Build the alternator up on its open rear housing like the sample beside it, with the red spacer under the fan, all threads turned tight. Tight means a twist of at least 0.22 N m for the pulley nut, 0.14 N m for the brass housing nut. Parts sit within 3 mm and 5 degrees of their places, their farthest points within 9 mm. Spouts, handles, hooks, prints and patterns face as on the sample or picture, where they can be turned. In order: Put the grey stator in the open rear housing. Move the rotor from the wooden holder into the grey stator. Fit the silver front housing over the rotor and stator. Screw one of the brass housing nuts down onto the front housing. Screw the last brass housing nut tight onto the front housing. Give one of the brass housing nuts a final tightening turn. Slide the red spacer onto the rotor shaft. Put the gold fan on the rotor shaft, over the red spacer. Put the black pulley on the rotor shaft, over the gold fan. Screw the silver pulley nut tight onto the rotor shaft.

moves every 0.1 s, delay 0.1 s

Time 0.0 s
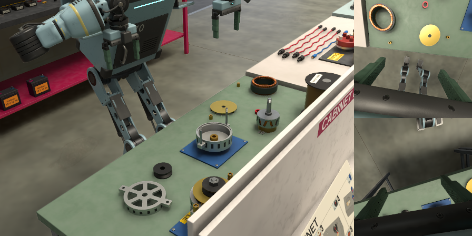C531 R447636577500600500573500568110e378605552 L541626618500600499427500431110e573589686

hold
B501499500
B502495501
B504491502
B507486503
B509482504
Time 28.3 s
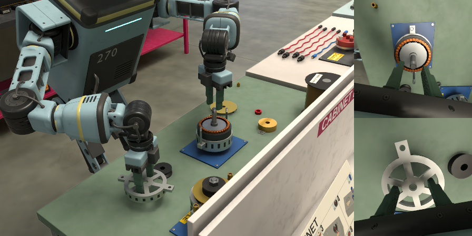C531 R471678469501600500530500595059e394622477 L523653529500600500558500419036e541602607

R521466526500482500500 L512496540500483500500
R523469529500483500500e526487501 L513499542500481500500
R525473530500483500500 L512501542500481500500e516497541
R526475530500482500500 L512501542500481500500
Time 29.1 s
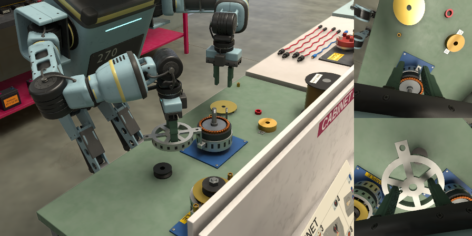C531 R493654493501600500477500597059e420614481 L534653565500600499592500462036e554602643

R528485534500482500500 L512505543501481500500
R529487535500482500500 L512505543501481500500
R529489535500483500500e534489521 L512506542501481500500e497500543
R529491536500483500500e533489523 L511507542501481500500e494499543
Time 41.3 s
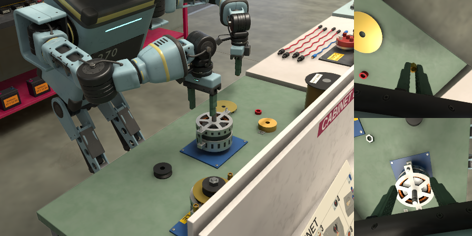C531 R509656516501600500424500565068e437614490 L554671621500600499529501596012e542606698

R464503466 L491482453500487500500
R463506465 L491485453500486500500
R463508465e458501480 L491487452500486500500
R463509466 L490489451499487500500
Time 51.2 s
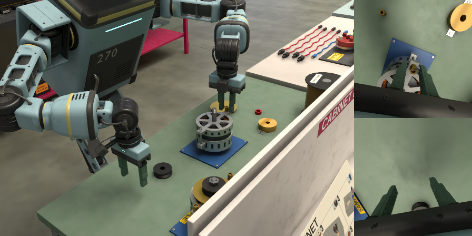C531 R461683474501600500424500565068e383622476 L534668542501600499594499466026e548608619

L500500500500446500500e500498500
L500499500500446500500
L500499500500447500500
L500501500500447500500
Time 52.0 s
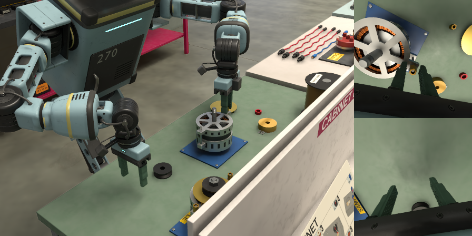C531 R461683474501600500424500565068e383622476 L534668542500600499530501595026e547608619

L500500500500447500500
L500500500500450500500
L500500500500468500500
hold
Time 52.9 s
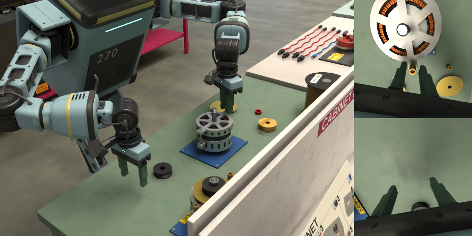C531 R461683474501600500424500565068e383622476 L534668542500600499454501589018e547609619

hold
hold
hold
L500500501500512500500
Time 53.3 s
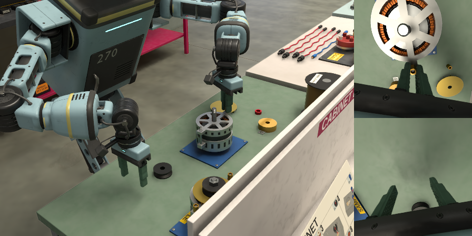C531 R461683474501600500424500565068e383622476 L534668542501600499454501589012e547609619

L500500501500534500500
L500500501500549500500
L500500501500553499500
L500500501500553499500
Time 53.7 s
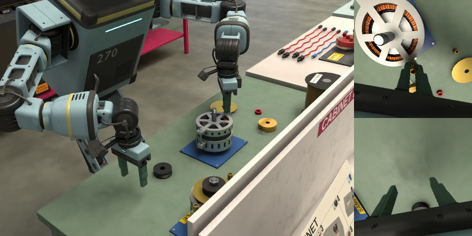C531 R461683474501600500424500565068e383622476 L534668542501600499515501599012e548609619

L500500500500554500500
L500500500501554499500e499495498
L500500500500554499500
L500500500500554500500
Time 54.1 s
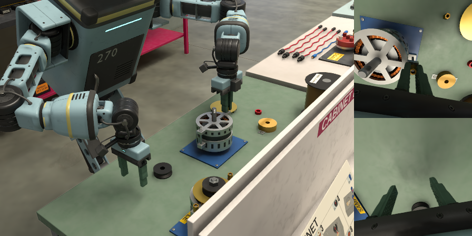C531 R461683474501600500424500565068e383621476 L534668542501600499582500558012e547607619

L500500500500553500500
L500499500500553500500
L500499500500554499500
L499499500500554499500
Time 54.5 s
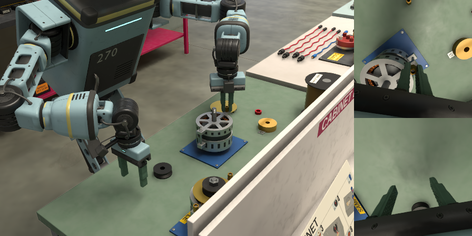C531 R461684474501600500424500565068e383622476 L534668542501600499598499481012e547608619

L499499500500554499500
L499499500500554499500
L499499500500553499500
L499499500500553499500
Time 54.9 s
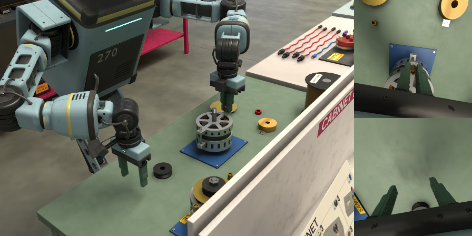C531 R461683474501600500424500565068e383622476 L534668542500600499554499416012e548608619

L499499500500554499500
L499499500500554499500
L499499500500554499500e500495499
L499499500500554499500
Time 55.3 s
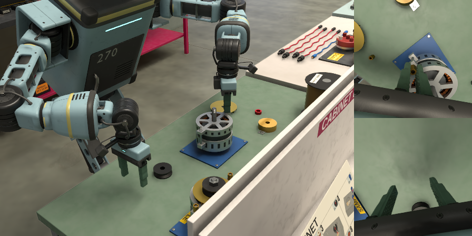C531 R461684474501600500424500565068e383622476 L534668542500600499477499403012e547607619

L499499501500554499500
L499499501500554499500
L499499501500554499500
L499499501500554499500
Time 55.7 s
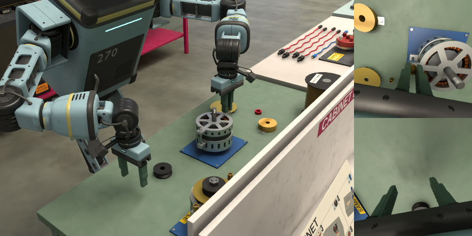C531 R461684474501600500424500565068e383622476 L534668542500600499414500450012e547607619

L499499501500553499500
L499499501500541499500
L499499501500520499500
hold
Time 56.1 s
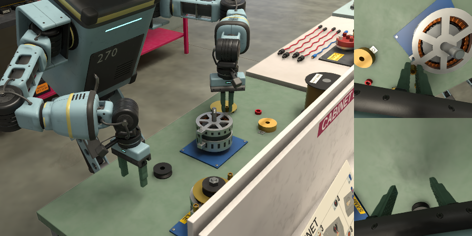C531 R461683474501600500424500565068e383622476 L534668542500600499400501505012e547607619

L499499501500501500500
hold
hold
L499499501500499500514
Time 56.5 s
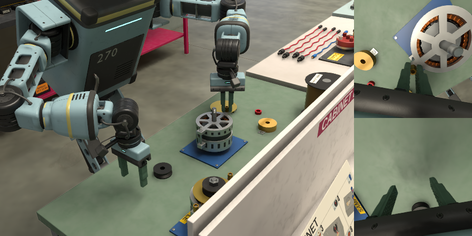C531 R461683474501600500424500565068e383622476 L534668542500600499400501506012e547607619

hold
hold
hold
L501500500500488500500
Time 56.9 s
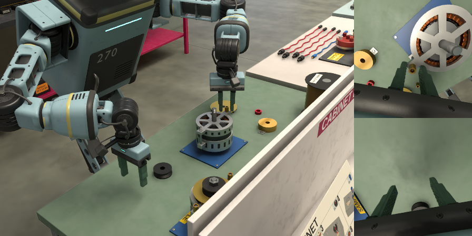C531 R461683474501600500424500565068e383622476 L534668542501600499400501505026e547607619

L500500500500467500500
L500500500500451500500e500498500
L500500500500447500500
L500500500500447500500
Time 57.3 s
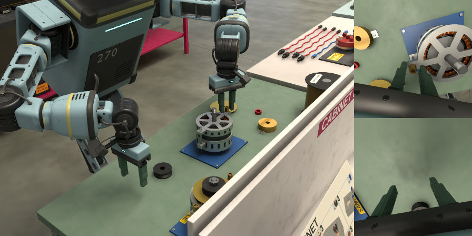C531 R461683474501600500424500565068e383622476 L534668542501600499416500446026e547606619

L500500500500446500500
L500500500499446500500
L500500500499447500500
L500500500500447500500e500498500
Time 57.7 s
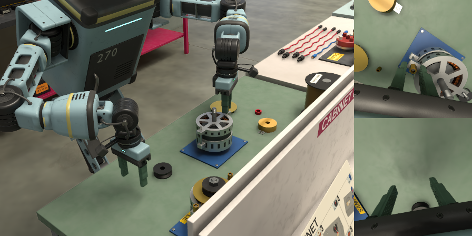C531 R461683474501600500424500565068e383622476 L534668542501600499481499402026e548607619

L500500500500446500500
L500500500500446500500
L500500500500447500500
L500500500499447500500
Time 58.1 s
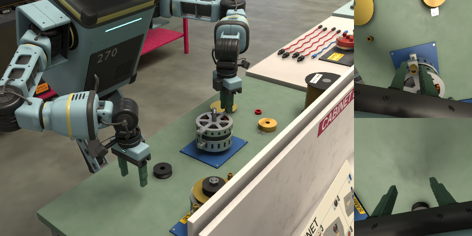C531 R461683474501600500424500565068e383622476 L534668542501600499557499418026e547607619

L500500500499446500500
L500500500500446500500e500498500
L500500500500446500500
L500500500499447500500
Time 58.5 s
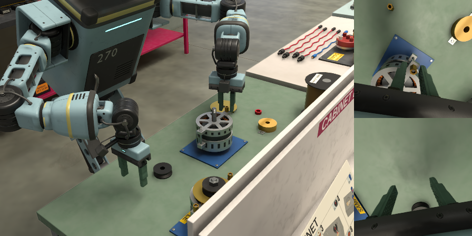C531 R461683474501600500424500565068e383622476 L534668542501600499599499485026e547607619

L500500500499447500500
L500500500500446500500
L500500500500446500500
L500500500500447500500e500498500
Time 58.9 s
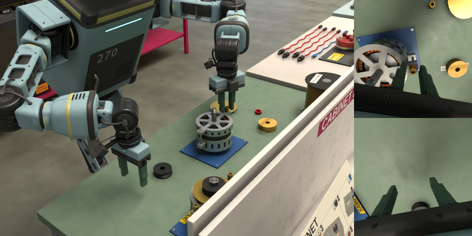C531 R461683474501600500424500565068e383622476 L534668542501600499579500561026e547608619

L500500500500447500500
L500500500500447500500
L500500500499447500500
L500500500499446500500
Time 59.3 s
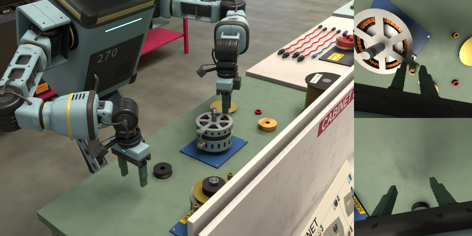C531 R461683474501600500424500565068e383622476 L534668542501600499511501599026e547608619

L500500500500446500500
L500500500500458500500e500498499
L500500500500480500500
hold
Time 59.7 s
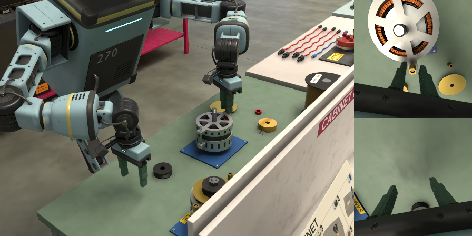C531 R461684474501600500424500565068e383622476 L534668542501600499455501589026e548608619

hold
hold
L500500500500500500474
hold
hold
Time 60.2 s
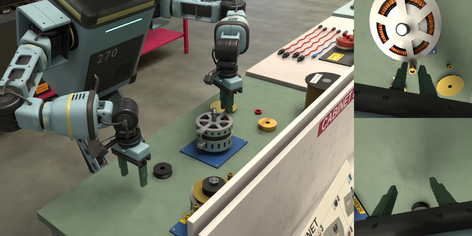C531 R461683474501600500424500565068e383622476 L534668542501600499455501589012e548608619

hold
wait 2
L499500500500512500500
L499500501500534500500
L499500501500549500500
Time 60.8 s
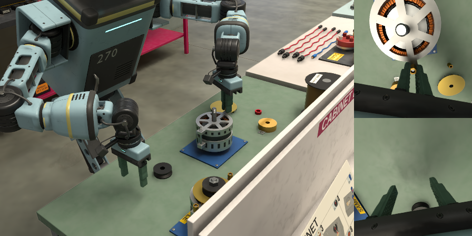C531 R461683474501600500424500565068e383622476 L534668542501600499467502594012e548608619

L499500501501553500500
L499500501501554500500
L499500501501554500500
L499500501501554500500
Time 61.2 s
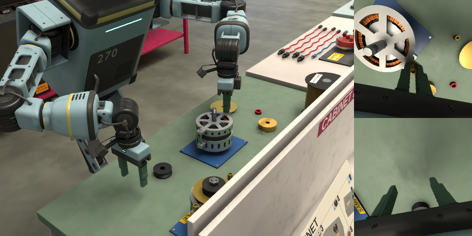C531 R461683474501600500424500565068e383622476 L534668542501600499544501590012e548608619

L499500501501554500500
L499500501501554500500
L499500501501554499500e500495500
L499500501501555499500
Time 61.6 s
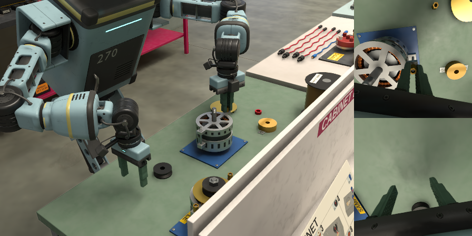C531 R461683474501600500424500565068e383622476 L534668542501600498595500531012e548608619

L499500501501554499500
L499500501501554500500
L499500501501554499500
L499499501501555499500
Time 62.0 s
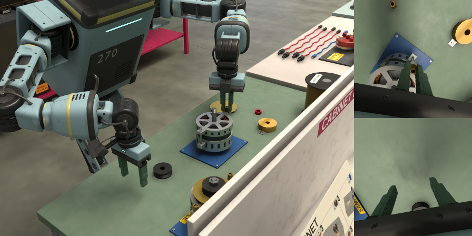C531 R461683474501600500424500565068e383622476 L534668542500600498588499453012e548607619

L499499501501555499500
L499499501501554499500
L499499500501554499500
L499499500501554499500
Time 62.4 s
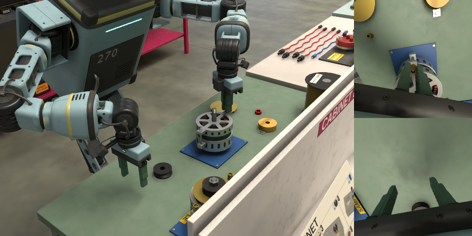C531 R461684474501600500424500565068e383622476 L534668542500600499527499404012e548607619

L499499500500554499500
L499499501500554499500e500495500
L499499501500555499500
L499499500500555499500
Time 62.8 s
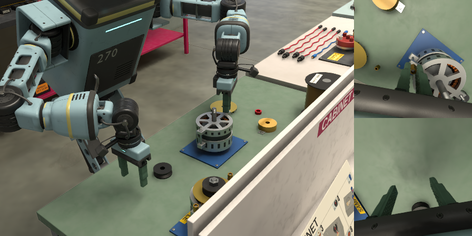C531 R461683474501600500424500565068e383621476 L534668542500600499449499414012e548606619

L499499500500554499500
L499499500500554499500
L499499500500554499500
L499499500500542500500
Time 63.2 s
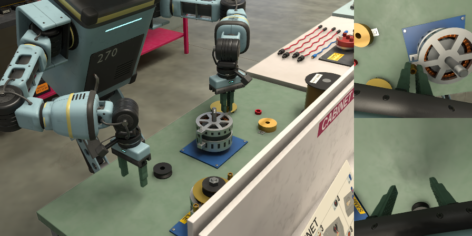C531 R461684474501600500424500565068e383622476 L534668542501600499403500477012e548607619

L499499500500521500500
hold
hold
L499499500500500499514
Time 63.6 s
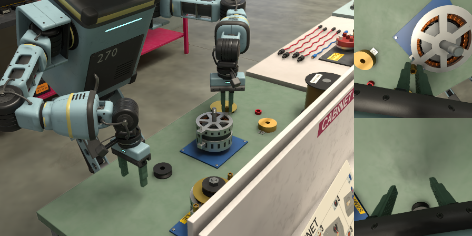C531 R461683474501600500424500565068e383622476 L534668542500600499400500505012e547607619

hold
L500499501500500500500
hold
L501500500500496500500
